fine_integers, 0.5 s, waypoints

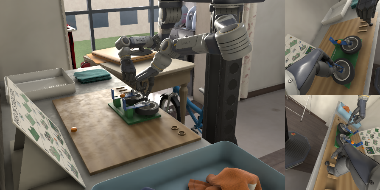R 315 -230 56, 0 0 -100, 18 98 0, 16, tips 15 25 125, 15 69 125, 6 43 75, -10 40 66, -21 39 59. L 384 74 115, 0 0 -100, -77 64 0, 0, tips 15 -41 124, 17 -53 125, 6 -44 71, -10 -40 63, -21 -39 58. Base. Camera 876 1076 555, -40 -84 -37, -90 44 -3
31545,-22994,5613,2766,31273,15,1625,1514,2474,12460,1548,6861,12516,627,4336,7460,-959,3995,6580,-2101,3949,5937,38392,7409,11508,-13298,28453,-33,0,1530,-4101,12364,1657,-5278,12456,612,-4361,7145,-959,-3987,6330,-2130,-3937,5757,0,0,0

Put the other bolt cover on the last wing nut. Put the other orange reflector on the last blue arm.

31517,-22982,5781,2770,31268,18,1635,1530,2433,12413,1537,6868,12517,622,4342,7478,-963,3988,6577,-2166,3949,5954,38711,7409,12304,-13360,28429,-30,572,1464,-2840,12476,1502,-6499,12557,610,-4359,7394,-963,-3992,6581,-2116,-3932,5985,3,2,0
